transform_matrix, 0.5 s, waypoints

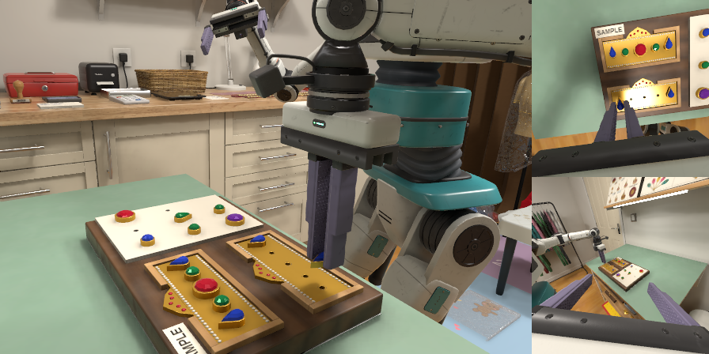R 412 -151 327, 22 90 -39, 89 -35 -30, 128. L 398 442 82, 0 0 -100, 37 -93 0, 17. Base. Camera 572 832 300, -24 -93 -29, -97 24 3
right matrix: 0.400 0.890 0.220 0.412 0.279 -0.347 0.895 -0.151 0.873 -0.296 -0.387 0.327; gripper: 0.128
left matrix: 0.929 0.369 -0.003 0.398 0.369 -0.929 -0.005 0.442 -0.005 0.003 -1.000 0.082; gripper: 0.017
base: 0.000 0.000 0.000

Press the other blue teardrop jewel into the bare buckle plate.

right matrix: 0.399 0.890 0.220 0.412 0.279 -0.347 0.895 -0.151 0.873 -0.296 -0.387 0.327
left matrix: 0.944 0.330 -0.003 0.398 0.330 -0.944 -0.004 0.443 -0.004 0.003 -1.000 0.071; gripper: 0.000
